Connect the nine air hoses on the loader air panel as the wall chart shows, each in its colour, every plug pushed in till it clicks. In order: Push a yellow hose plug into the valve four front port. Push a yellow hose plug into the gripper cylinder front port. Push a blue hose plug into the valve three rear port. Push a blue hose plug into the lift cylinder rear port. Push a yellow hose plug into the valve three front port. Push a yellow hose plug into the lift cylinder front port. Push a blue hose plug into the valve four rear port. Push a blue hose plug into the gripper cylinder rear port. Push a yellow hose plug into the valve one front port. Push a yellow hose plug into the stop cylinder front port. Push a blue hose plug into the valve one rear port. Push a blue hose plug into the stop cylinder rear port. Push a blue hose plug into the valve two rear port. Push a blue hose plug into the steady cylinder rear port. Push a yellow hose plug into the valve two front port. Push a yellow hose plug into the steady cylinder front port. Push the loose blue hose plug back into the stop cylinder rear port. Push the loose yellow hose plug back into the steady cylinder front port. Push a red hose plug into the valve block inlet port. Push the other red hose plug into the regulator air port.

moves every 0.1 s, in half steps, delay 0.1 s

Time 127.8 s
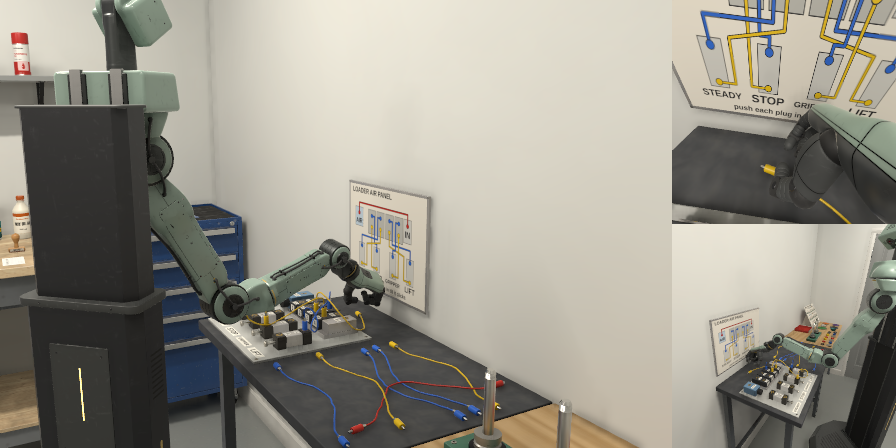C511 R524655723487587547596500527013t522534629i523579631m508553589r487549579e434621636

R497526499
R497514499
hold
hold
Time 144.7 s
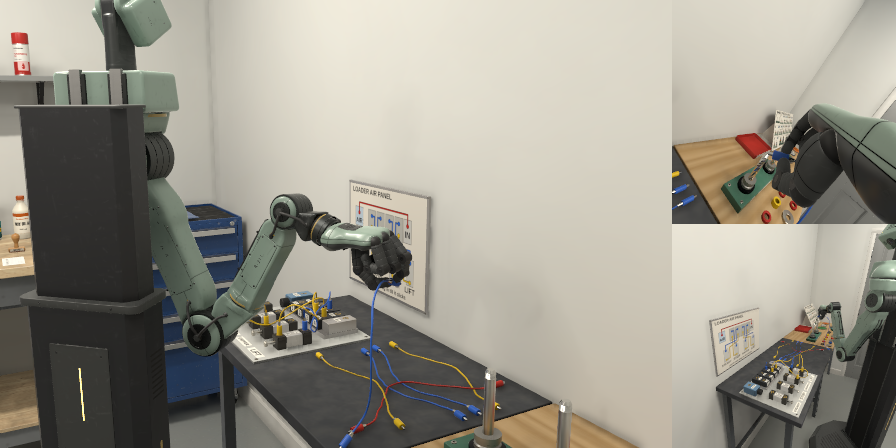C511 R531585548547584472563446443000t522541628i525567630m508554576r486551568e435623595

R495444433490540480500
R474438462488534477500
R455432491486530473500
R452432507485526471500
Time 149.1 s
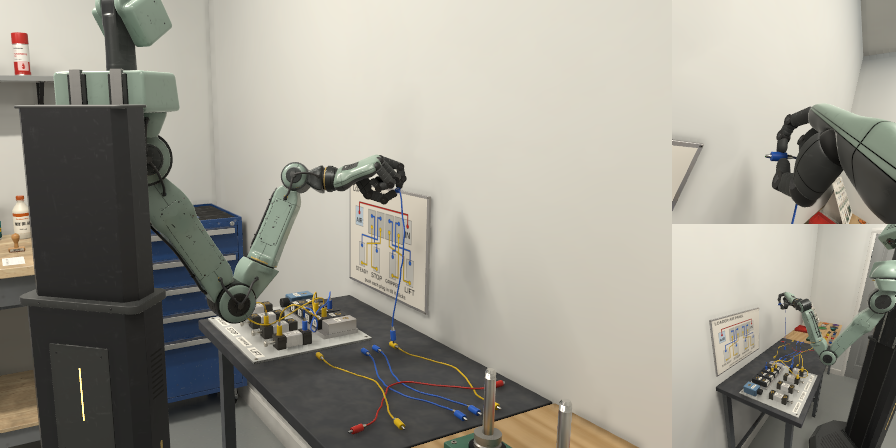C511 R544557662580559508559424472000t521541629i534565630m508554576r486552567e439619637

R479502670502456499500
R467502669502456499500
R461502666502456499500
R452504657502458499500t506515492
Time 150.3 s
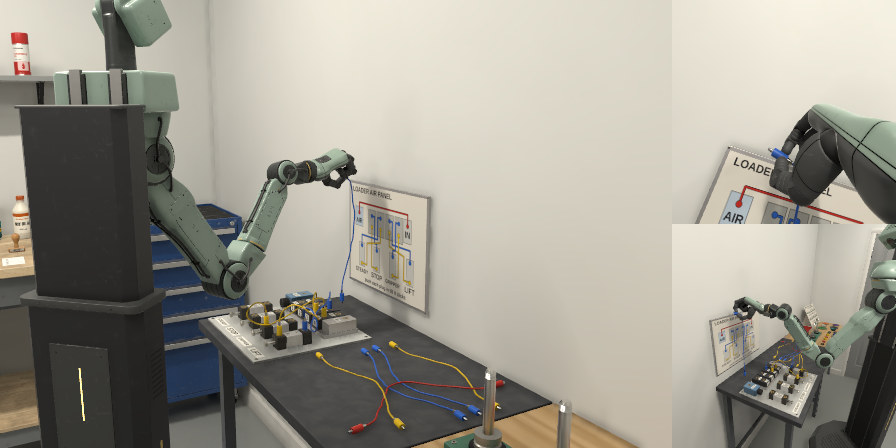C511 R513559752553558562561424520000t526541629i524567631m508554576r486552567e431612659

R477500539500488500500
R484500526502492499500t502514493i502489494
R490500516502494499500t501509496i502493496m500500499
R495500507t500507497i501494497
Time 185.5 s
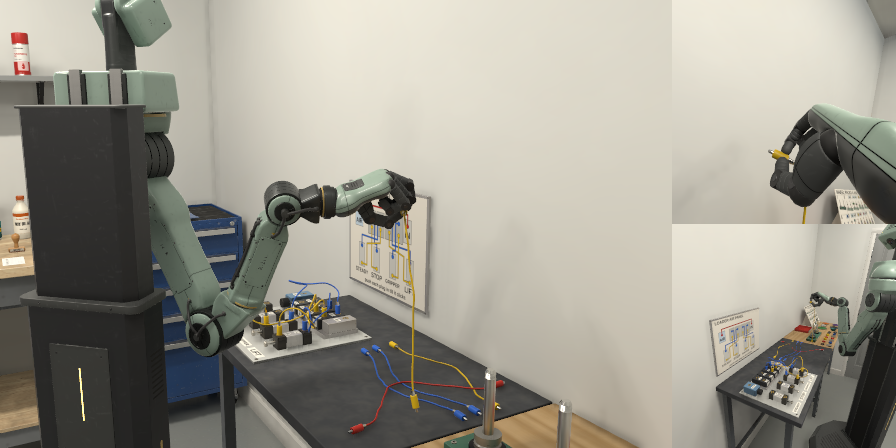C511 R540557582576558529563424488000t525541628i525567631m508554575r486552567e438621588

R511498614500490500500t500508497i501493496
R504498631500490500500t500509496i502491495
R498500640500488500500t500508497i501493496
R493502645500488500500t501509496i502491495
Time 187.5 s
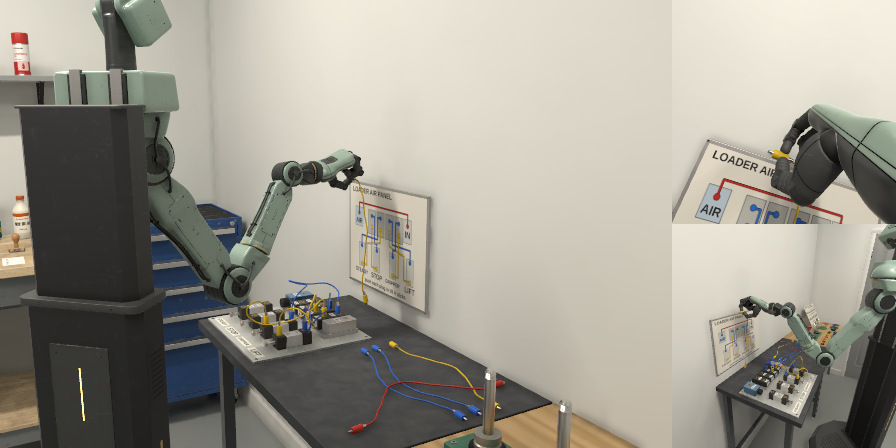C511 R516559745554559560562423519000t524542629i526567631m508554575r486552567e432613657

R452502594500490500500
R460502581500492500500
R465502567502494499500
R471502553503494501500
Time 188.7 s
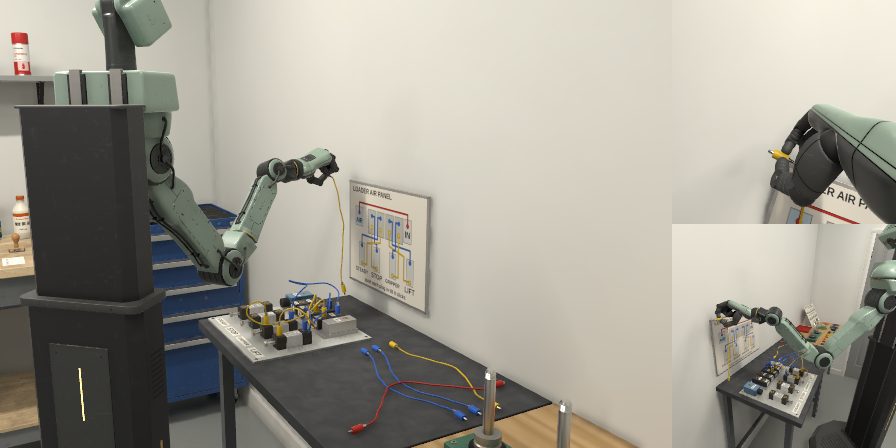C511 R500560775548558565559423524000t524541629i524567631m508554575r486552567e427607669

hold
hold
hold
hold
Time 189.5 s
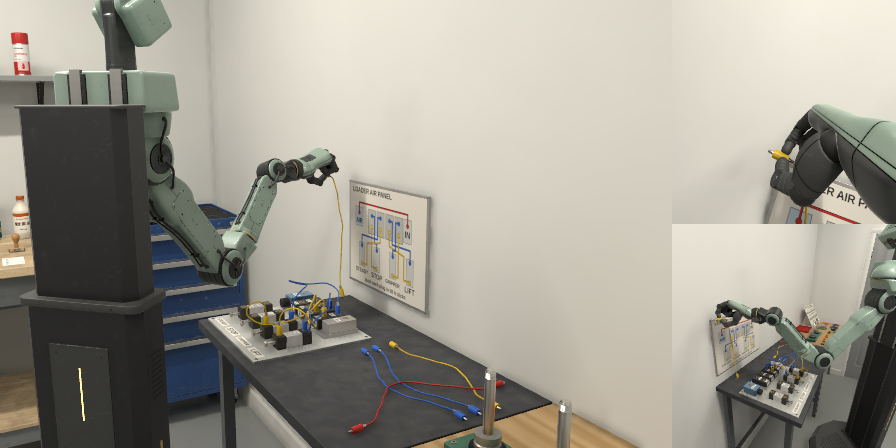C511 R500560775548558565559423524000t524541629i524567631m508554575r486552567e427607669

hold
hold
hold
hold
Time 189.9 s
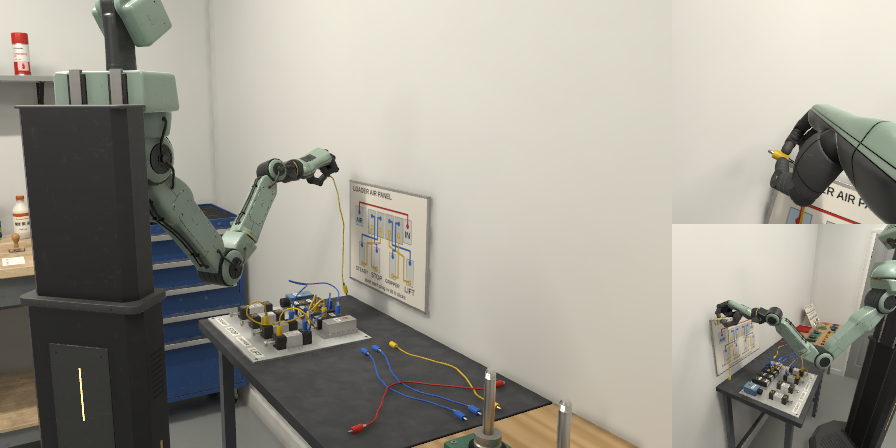C511 R500560775548558565559423524000t524541629i524567631m508554575r486552567e427607669

R492500502
R486500503
R487500497
R493498490
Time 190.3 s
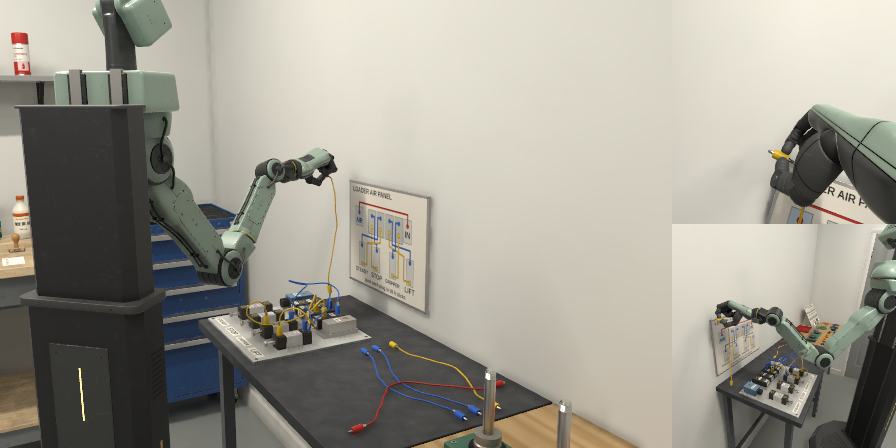C511 R498560775548558565559423524000t524541629i524567631m508554575r486552567e426608669

R505498484
R516500483
R523500488
R523500497
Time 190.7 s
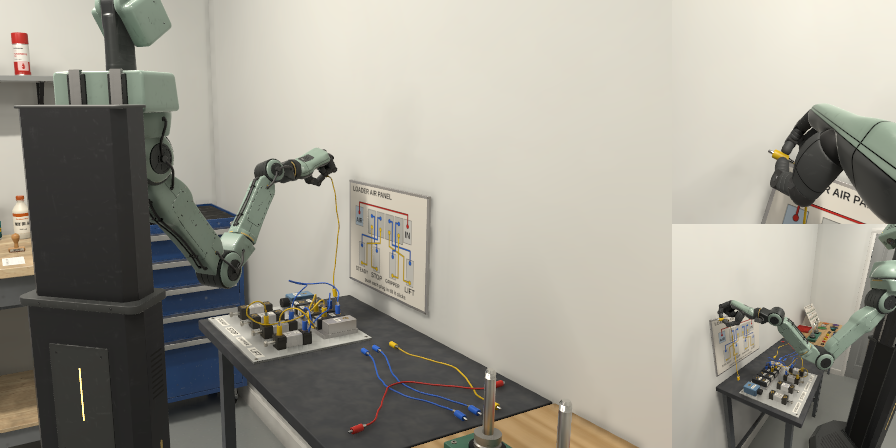C511 R500560772548558565559423524000t524541629i524567631m508554575r486552567e427608667

R515500508
R505500515
R496498518
R491500513
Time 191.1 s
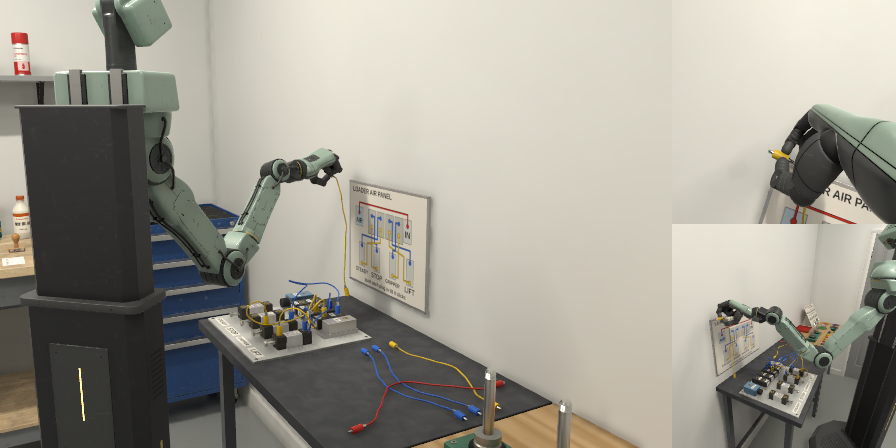C511 R503560773548558565559423524000t524541629i524567631m508554575r486552567e428607668

R494502505
R499506498
R507510487
R511516478
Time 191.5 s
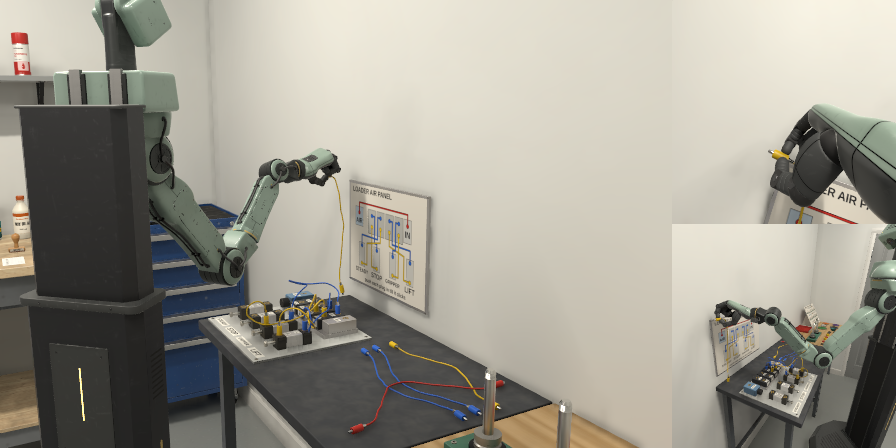C511 R502561775548558565559423524000t524541629i524567631m508554575r486552567e428608668

R515520468
R521524458
R528530445
R536532430
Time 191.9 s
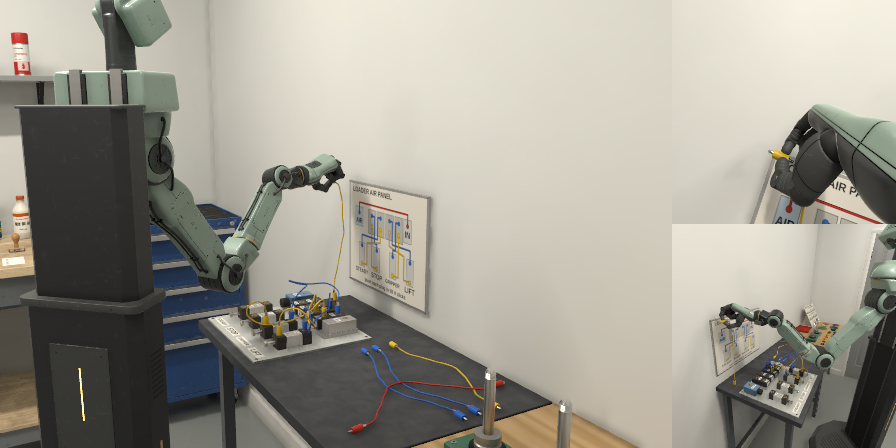C511 R506566766548558565559423524000t524541629i524567631m508554575r486552567e428612661

R547538411500498500500
R555540396
R560544384498500501500t500508496i502492495
R562548379496504500500t500510496i502491495
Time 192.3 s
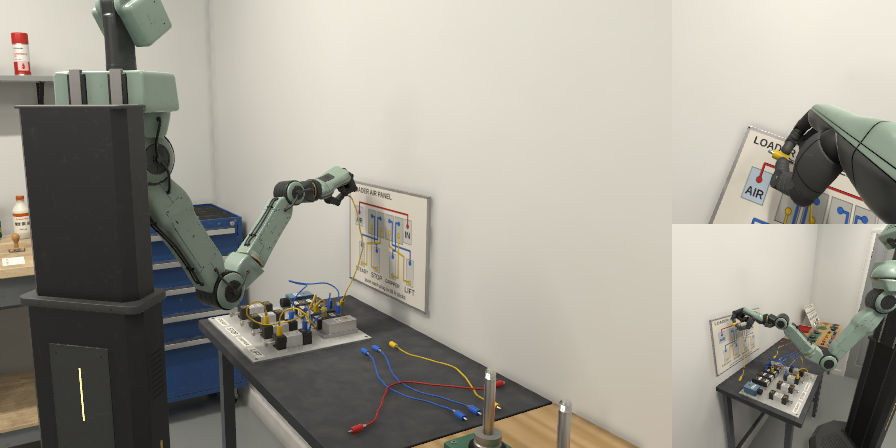C511 R517575746548558566559423525000t524541629i524567631m508554575r486552567e429620645

R560556380487512500500t500511495i502489494
R557566383476518501500t500513494i502488493
R550580387462526501500t501514493i503487492
R544590392453532504500t501515493i503486491
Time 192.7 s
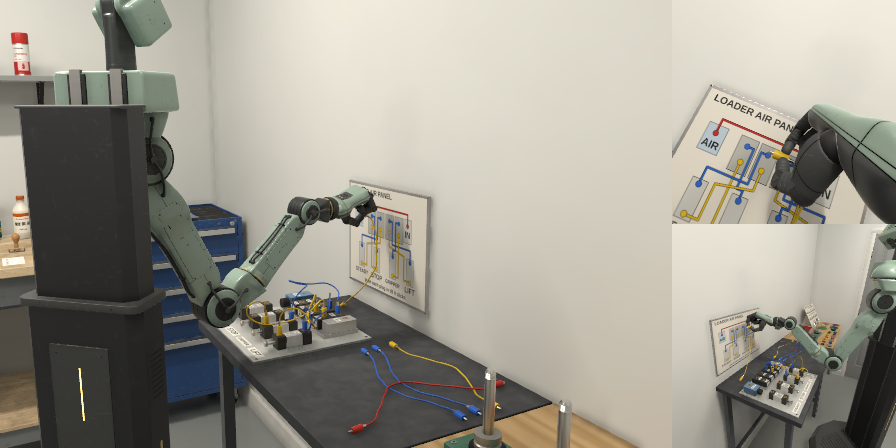C511 R531589718554567552562427529000t524541628i525567631m508554575r486552567e427624633

R531596406445534508500
R515598420443532511500
R482586451442526509500
R449566483445518508500
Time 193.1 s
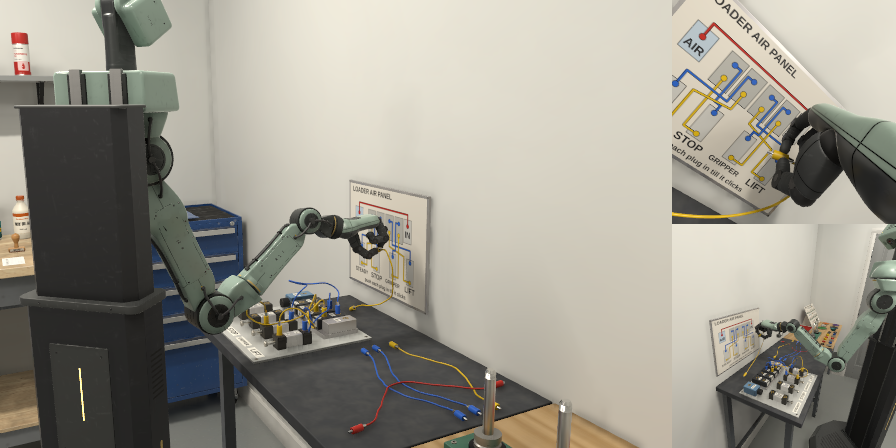C511 R536611696556582509574445539000t523542629i528567631m508554575r486552567e424626632

R415540519450510503500
R389518547453502499500
R381510561456500498500
R382508564458500497500t503515492
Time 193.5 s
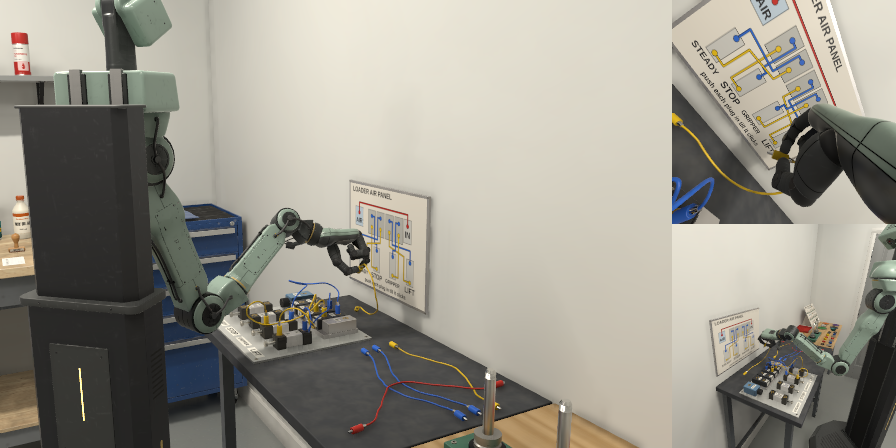C511 R516619700556580476576463553000t523542629i527567631m508554575r486552567e415627637

R388512571453500497500
R395520576449502497500
R413526571451506496500
R434530560453508497500
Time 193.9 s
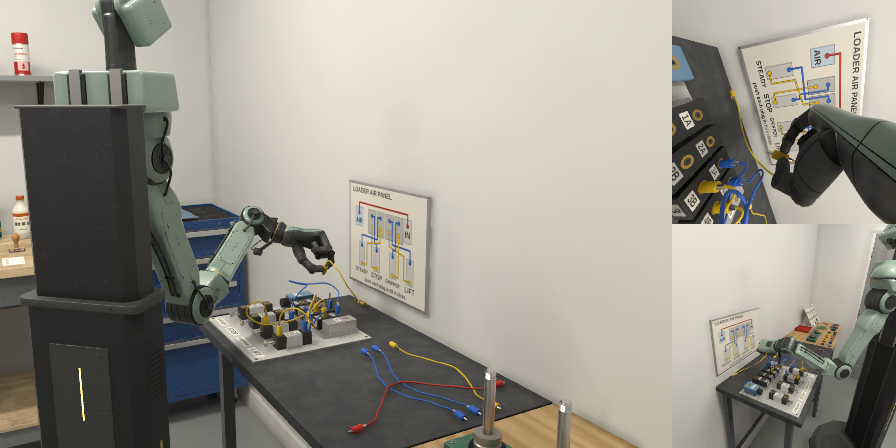C511 R493622713558564449576481562000t523542629i527567631m508554575r486552567e409623650

R446530552458508497500
R456538545462506497500
R464548536467504497500
R478554523477502498500
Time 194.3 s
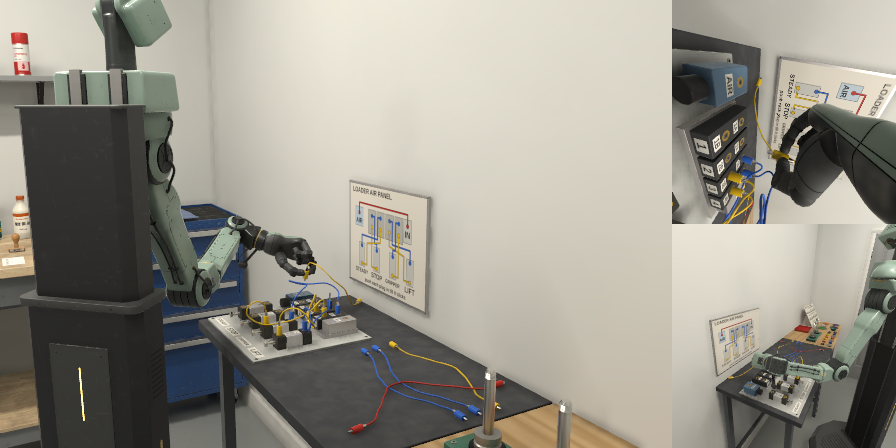C511 R482630723556542429579498561000t523542629i527567631m508554575r486552567e407617663

R491552509491500500500
R498540501
R501526497
R500514500t504512494i500488493
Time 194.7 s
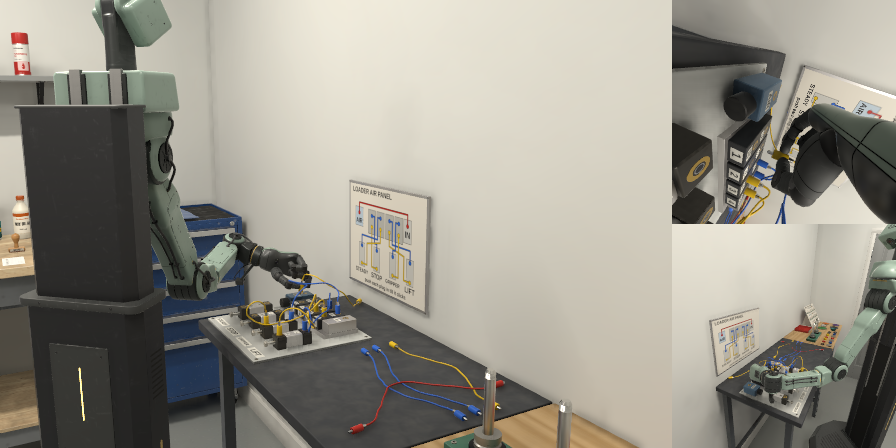C511 R480640725556536425580502561000t523542629i527567631m508554575r486552567e407616664

R500506500t503508496i499492495
Rt502507497i498493496
R500500500
hold
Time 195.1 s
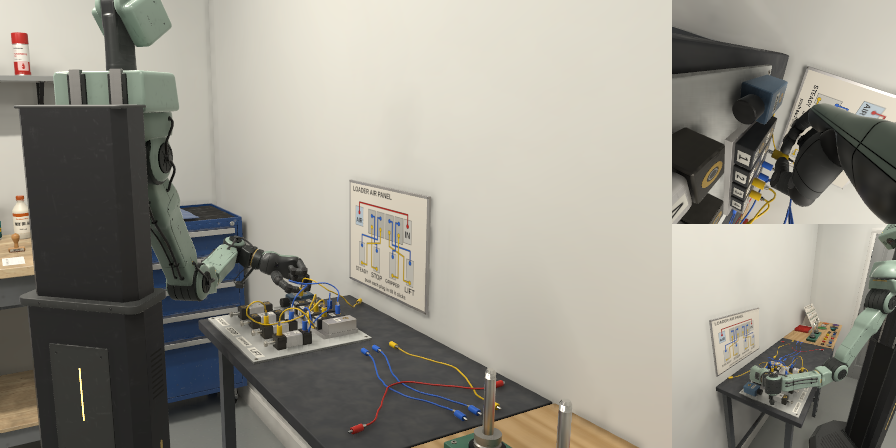C511 R480641725556537426579502561000t525541629i525567631m508554575r486552567e407616664

R500496500i501494497
R500488500
R500476500
R503456496507498501500
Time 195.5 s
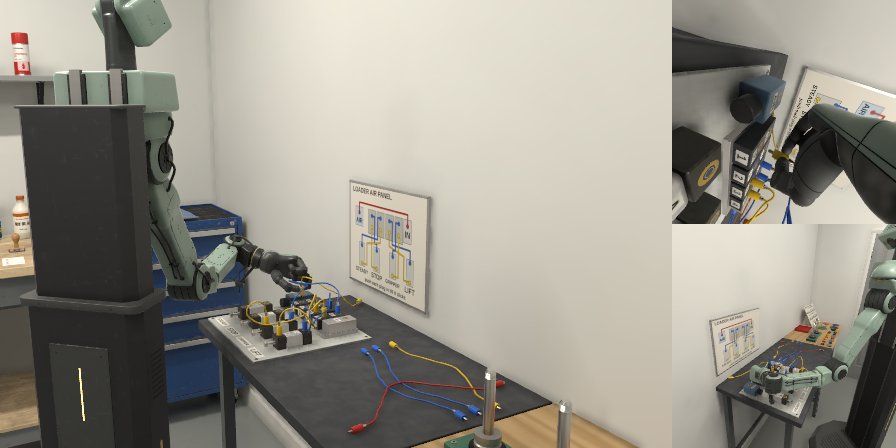C511 R480639725556537426579502561000t525541629i524567631m508554575r486552567e407616664

R504444491515494503500
R510452484523490506500i502493496
R513464478528486506500t501509496i502492495
R516470474530484507500t501511495i502490494
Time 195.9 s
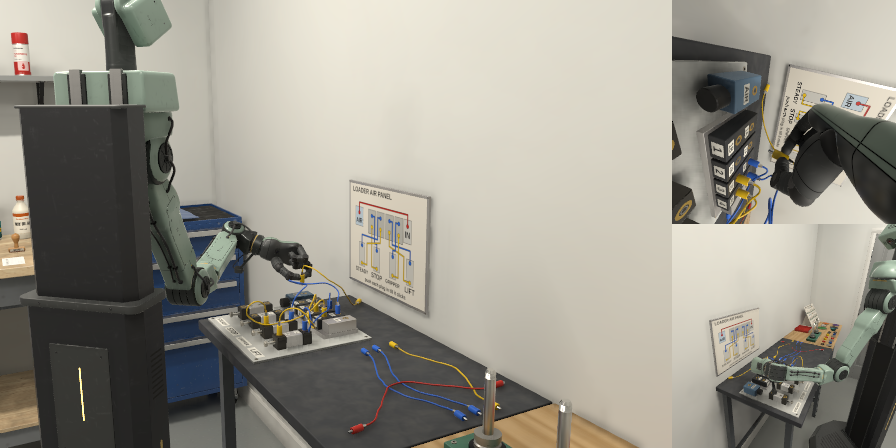C511 R481629723559549436575496566000t525541629i525567631m508554575r486552567e407621656

R518472473535482507500
R523476466539480505500
R525480460539476507500t501513494i502488493
R527482457541476506500t502514493i503487492
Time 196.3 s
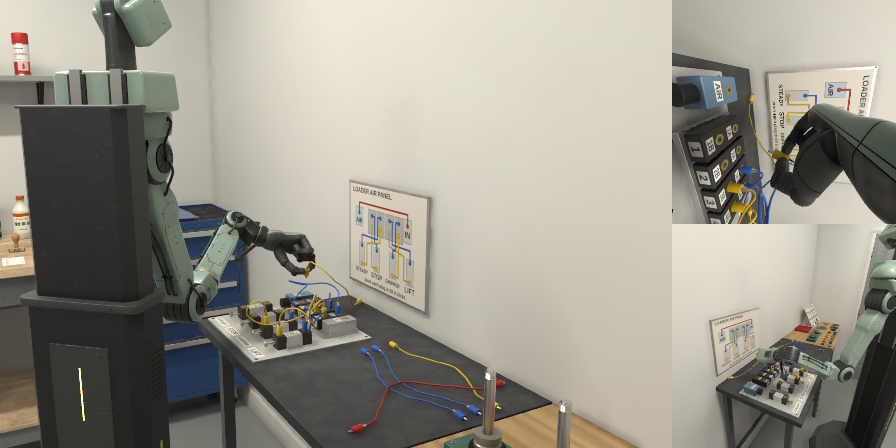C511 R486624717564567462565480573000t524541629i525567631m508554575r486552567e406627639

R533482454543478505500t502515493i503486492
R538482451546480506500
R541484452546484506500i498485490
R544490455547488508500
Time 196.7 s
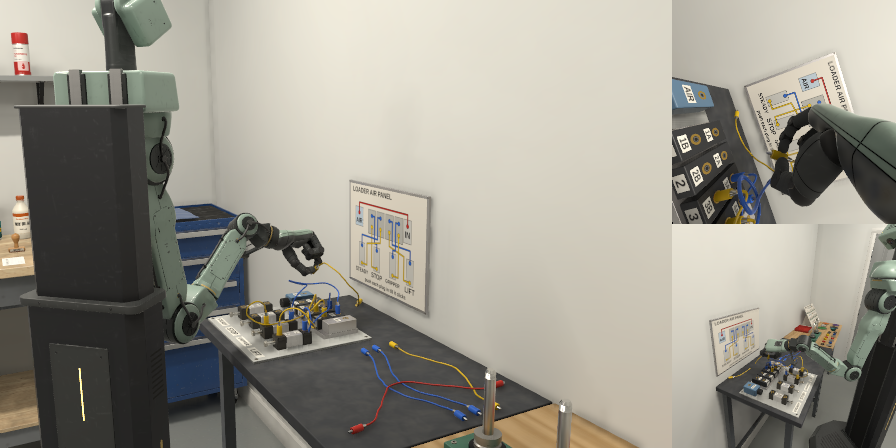C511 R492621710564577493555461574000t524541630i531567631m508554575r486552567e404631625

R547494456548490507500
R550496457550494506500
R552500458554498509500
R553502459556502509500
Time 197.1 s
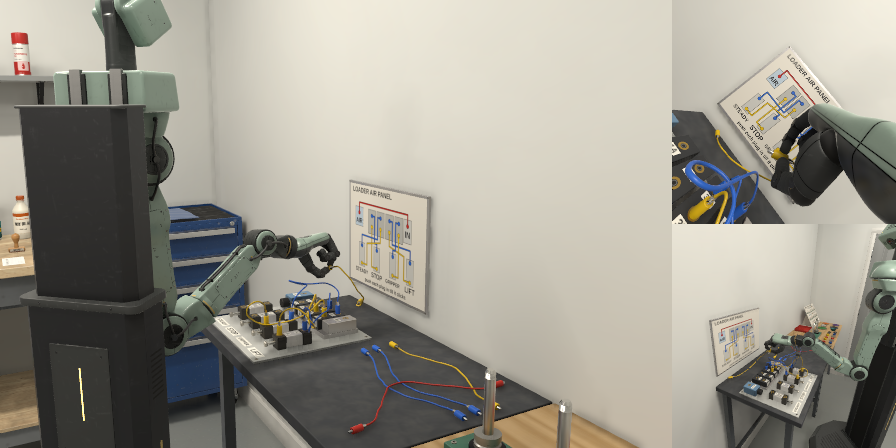C511 R504619700557576531553437556000t524542629i527567631m508554575r486552567e398632612

R554502461556506509500t503515491i500486491
R547502465552506509500
R534502474538506508500
R516502487520504503500t503515492
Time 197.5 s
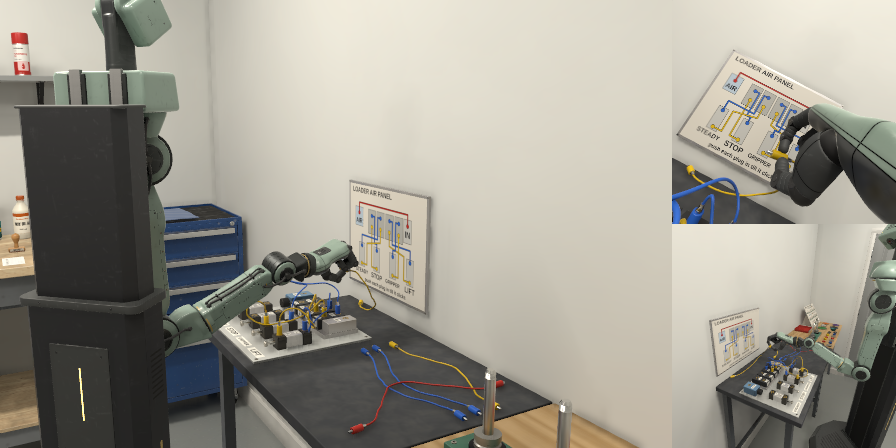C511 R514618694554563556560425528000t524541629i531567631m508554575r486552567e396632610

R500500500502502499500t503514493i495487492
R484500513484498495500t504512494i495489493
R469500527465496493500t502508496i494493496
R457500535453494491500t502509495i495493495
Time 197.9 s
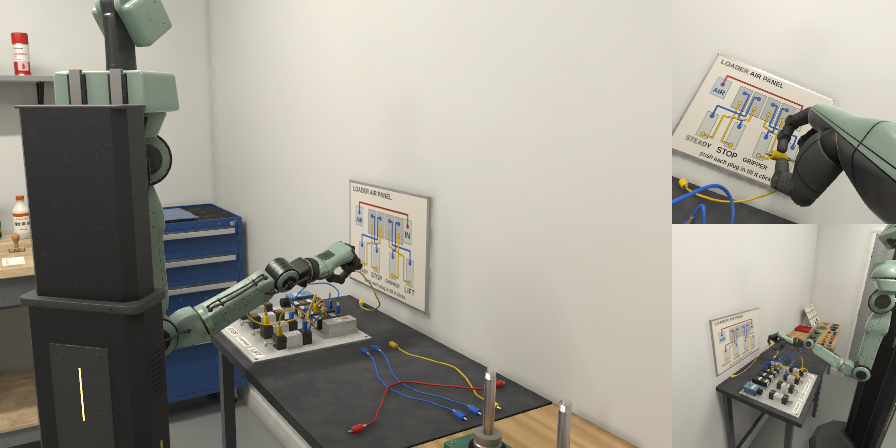C511 R514619694554563555559424528000t524541630i530567631m508554575r486552567e396632610

R450498539448496491500t501510495i498491495
R447500541445498490500t501512494
R445502542446500491500t502513493i501489494
R446504543449504492500t502515492i502488493
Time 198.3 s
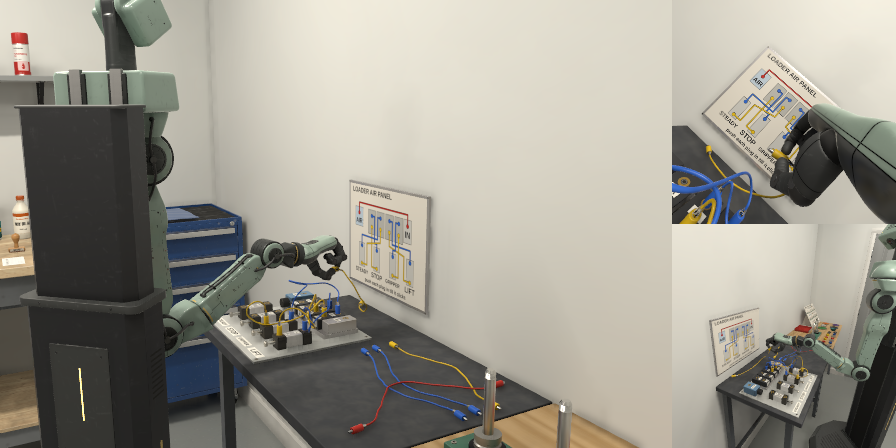C511 R503619702559576528553438558000t525541629i524567631m508554575r486552567e399632614

R451506545451508491500t502516492i503487492
R457510544453512492500
R460512545454516494500
R464516548454520494500i501486491
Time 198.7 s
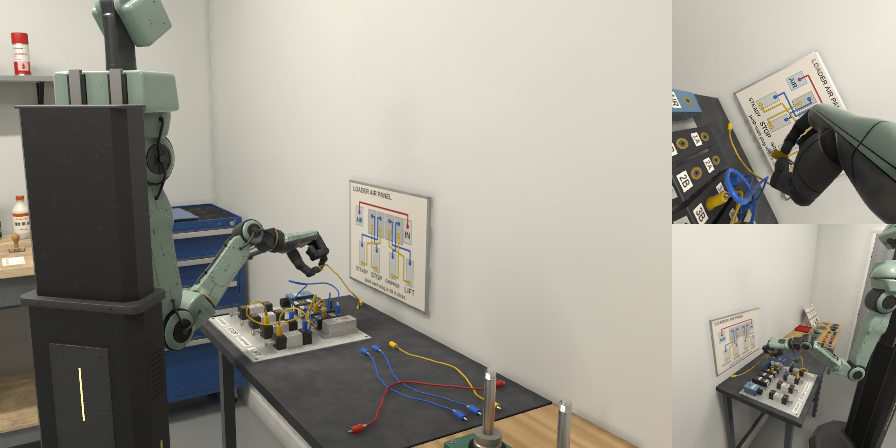C511 R492621710565576494555459573000t525542629i527567632m508554575r486552567e404631626

R467520550452524493500
R470520547453526492500
R475518540458524492500i498485490
R479518533462522492500
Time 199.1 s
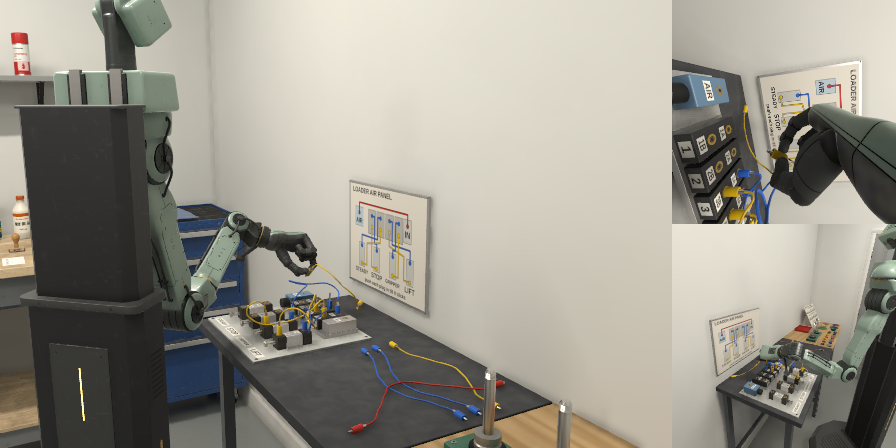C511 R485625719564563457567481572000t525542629i530567632m508554575r486552567e406625646

R481518530465522493500
R484524526465518493500i501486491
R487534522470514493500
R489542517474512493500
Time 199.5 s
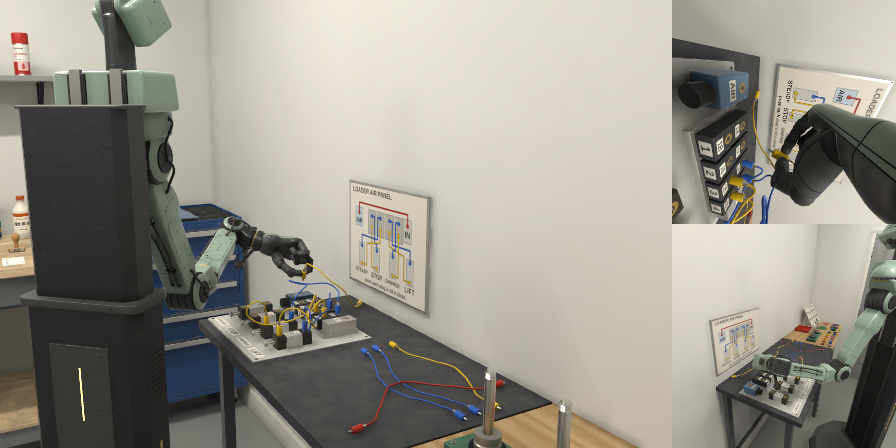C511 R481629724559543432577496564000t525542629i529567632m508554575r486552567e406618661

R493546508485506497500i497485490
R498546501
R501534497501500502500
R502522499t504515491i501486491
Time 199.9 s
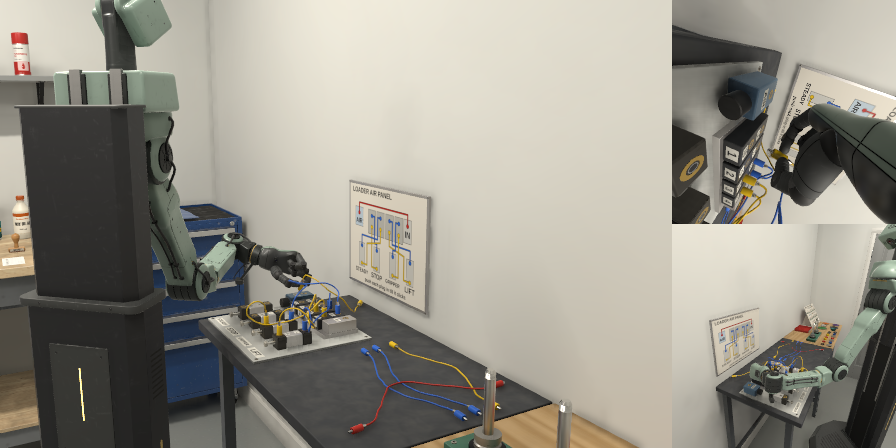C511 R480639725557535426580499561000t524541629i526567631m508554575r486552567e406616664

Ri502487492
Rt503511494i501491495
Rt500507496i501494497
hold
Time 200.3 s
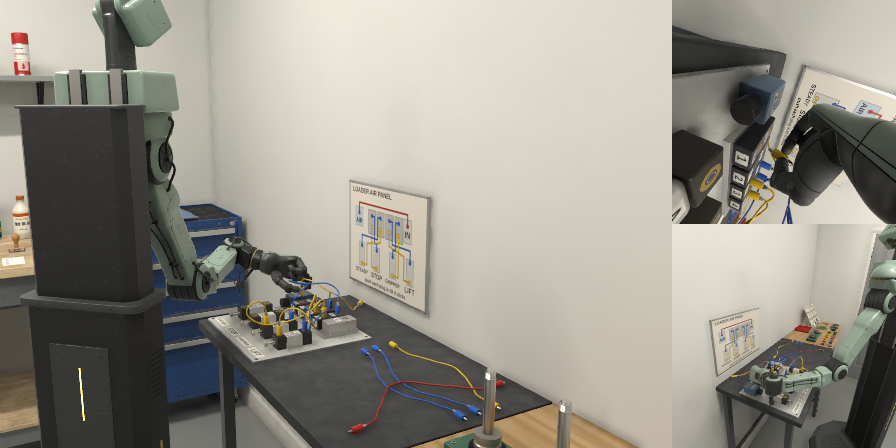C511 R480640725557535426580500561000t525541629i524567631m508554575r486552567e406616664

hold
R498506501491500500500t500508496
R499512503479498497500
R499516503476498497500
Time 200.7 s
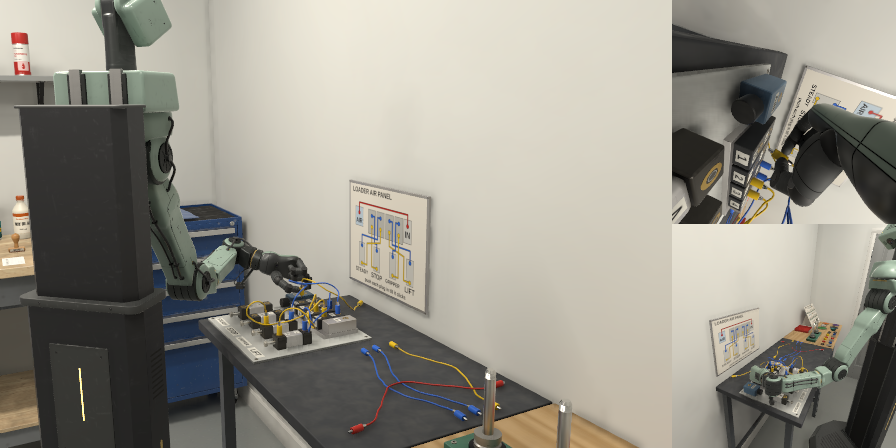C511 R480641725557531424579503561001t525541629i524567631m508554575r486552567e406615666

R498520501480500497500
R498518501490500498500
R499512503
R500510500t501509495i502493496
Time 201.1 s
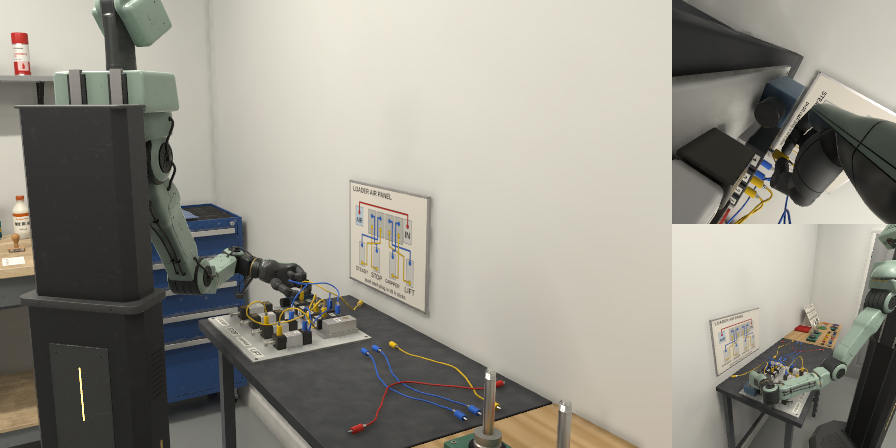C511 R479644726558521421579508560001t524541629i524568631m508554575r486552567e407613669

Rt502511494i502491495
R499506498t502512494i502489494
Rt502513493i502488493
Rt502515492i502486492
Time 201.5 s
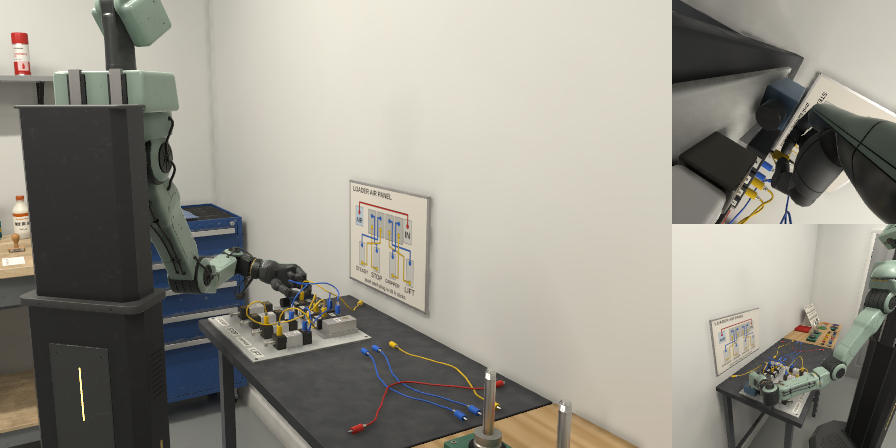C511 R479645726558521421579508561000t524541629i524568631m508554575r486552567e407613669

hold
R499508498t503519489i504482489
R499514498t503520488i504481488
R500520496
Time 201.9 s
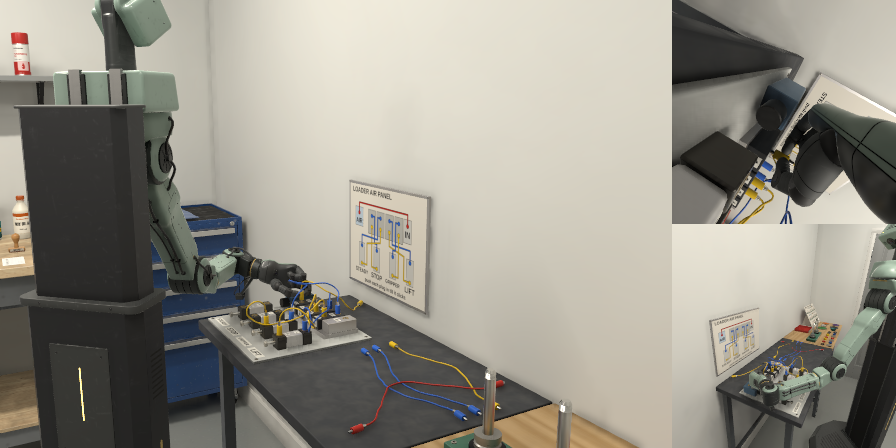C511 R479645726558521421579508561000t523542629i524568631m508554575r486552567e407613669

R499526494498500501500
R497528495
R497524495t503519489i504480487
R497514495
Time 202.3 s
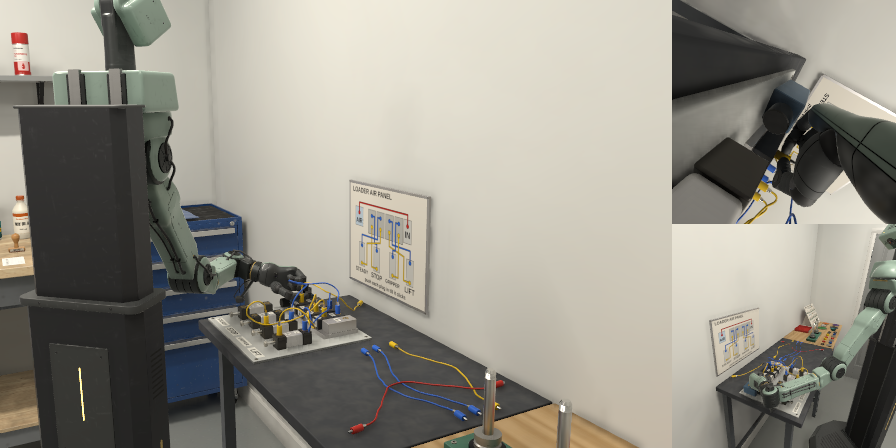C511 R479647726558521421579507560000t522542628i525568631m508554575r486552567e407613669

R497506495
R498502496
hold
hold
